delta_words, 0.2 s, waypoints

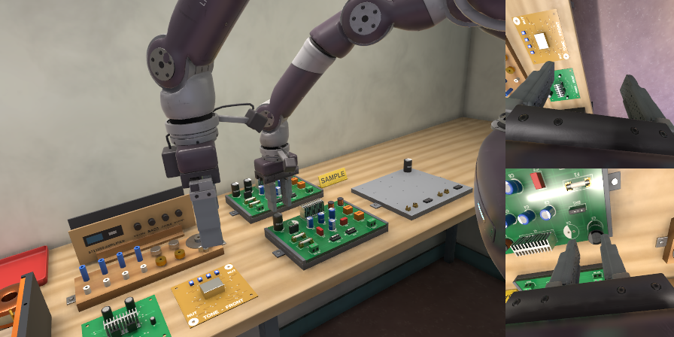R 21 403 780, -1 100 1, -88 0 -47, 31. L -91 247 452, 1 100 0, 15 0 -99, 94. Base. Camera 482, -4 36 93, 99 11 0

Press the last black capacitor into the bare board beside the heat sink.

R right 38 up 6 away 25 tipaway 0 open 5 L right 0 tipaway 0 B500500500
